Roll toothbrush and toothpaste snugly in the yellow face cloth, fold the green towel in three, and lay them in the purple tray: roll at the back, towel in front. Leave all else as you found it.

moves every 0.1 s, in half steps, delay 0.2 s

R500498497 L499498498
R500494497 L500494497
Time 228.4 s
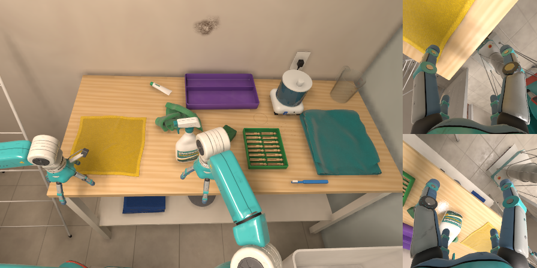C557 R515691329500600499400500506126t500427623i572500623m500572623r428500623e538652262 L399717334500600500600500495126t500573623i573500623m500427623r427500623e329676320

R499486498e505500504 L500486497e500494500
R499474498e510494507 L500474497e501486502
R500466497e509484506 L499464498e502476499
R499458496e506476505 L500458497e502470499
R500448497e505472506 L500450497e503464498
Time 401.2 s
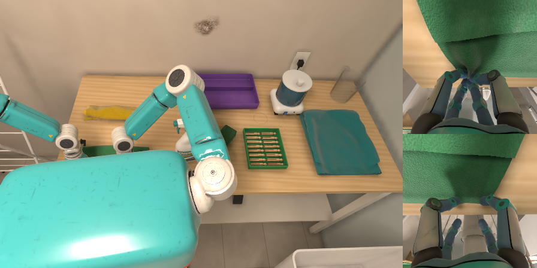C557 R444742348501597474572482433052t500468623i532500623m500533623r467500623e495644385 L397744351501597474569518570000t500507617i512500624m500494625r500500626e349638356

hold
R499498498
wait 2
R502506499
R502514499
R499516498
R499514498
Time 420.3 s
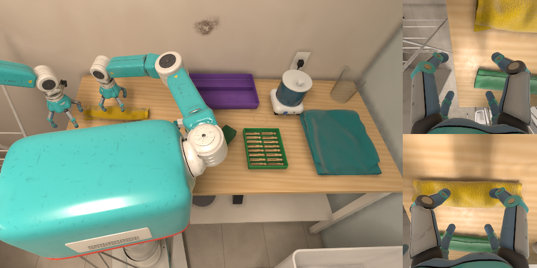C557 R417725432500600507573505432091t500448623i553500623m500552623r448500623e483651407 L377718404500600500568500573100t500557623i556500623m500444623r444500623e334621364

hold
R502506499t500497500i503500500m500503500r497500500
R500516500497500500500t500493500i507500500m500507500r492500500
R498532501496502501500r493500500
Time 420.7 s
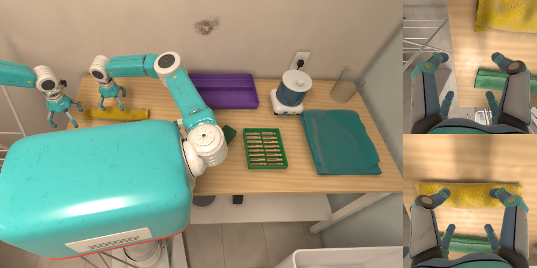C557 R417725433500600509573506432091t500448623i553500623m500552623r448500623e483651407 L376718404500600500568500573100t500557623i556500623m500444623r444500623e334621364

R497544502496504501500
R498550504497504500500m500502500
R498546504497502500500
R500540503
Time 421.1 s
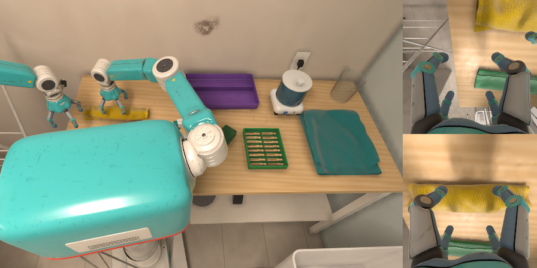C557 R416732434500600506572504431104t500441623i559500623m500559623r441500623e481656406 L376718404500600500568500573100t500557623i556500623m500444623r444500623e334621364

R500534500
R500530500
R500528500
R500520500500500500500
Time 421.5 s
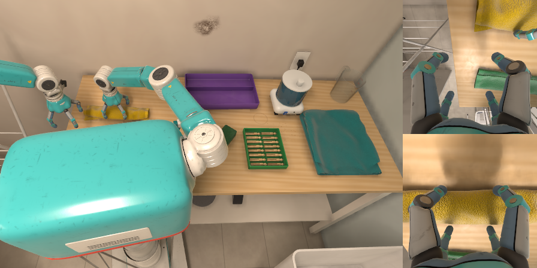C557 R416742434500600505571503430105t500441623i559500623m500559623r441500623e478663403 L376718404500600500568500573100t500557623i556500623m500444623r444500623e334621364

R500510500
R502504499
hold
hold
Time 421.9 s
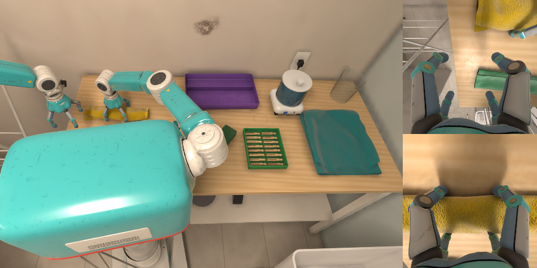C557 R416747435500600504571503430105t500441623i559500623m500560623r440500623e476667402 L376718404500600500568500573100t500557623i556500623m500444623r444500623e334621364

hold
R502496499t500505500i495500500m500495500r504500500
Rt500506500r505500500
R500496500i494500500m500494500r505500500
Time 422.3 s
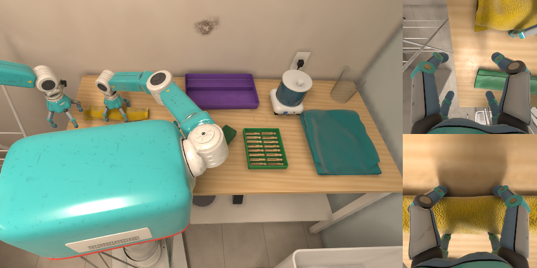C557 R416747435500600504571503430106t500441623i559500623m500560623r440500623e476667402 L376718404500600500568500573100t500557623i556500623m500444623r444500623e334621364

Ri494500500m500494500r505500500
Ri494500500m500494500r505500500
Rt500501500i494500500m500494500r505500500
Rt500502500i495500500m500494500r505500500
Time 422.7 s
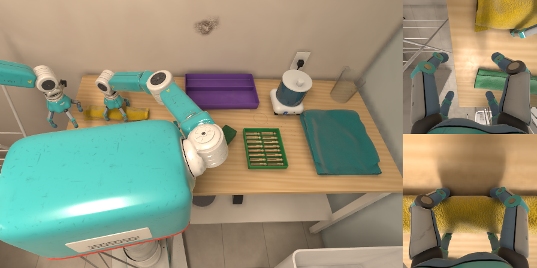C557 R416747435500600504571503430096t500446623i554500623m500555623r444500623e476667402 L376718404500600500568500573100t500557623i556500623m500444623r444500623e334621364

Rt500503500i495500500m500494500r505500500
Rt500504500i495500500m500494500r505500500
Rt500504500i495500500r505500500
Rt500504500i495500500m500495500r505500500
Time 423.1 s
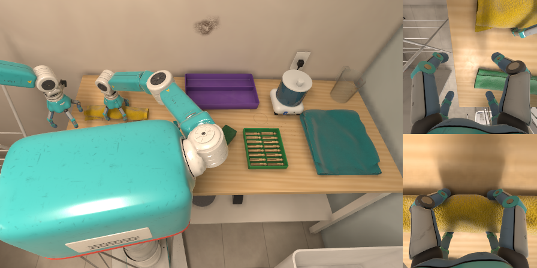C557 R416747435500600504571503430089t500447623i548500623m500549623r449500623e476666402 L376718404500600500568500573100t500557623i556500623m500444623r444500623e334621364

R500496497t500504500i495500500m500495500r505500500
Rt500504500i495500500m500495500r505500500
Rt500504500i495500500m500495500r505500500
Rt500505500i495500500m500495500r505500500
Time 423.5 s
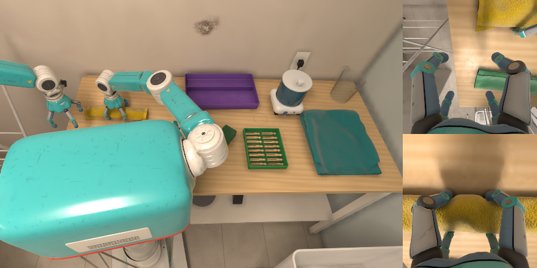C557 R416747435500600504571503430080t500452623i544500623m500545623r454500623e476666402 L376718404500600500568500573100t500557623i556500623m500444623r444500623e334621364

Rt500505500i495500500m500495500r505500500
Rt500505500i495500500m500495500r505500500
Rt500505500i495500500m500495500r505500500
Rt500505500i495500500m500495500r505500500
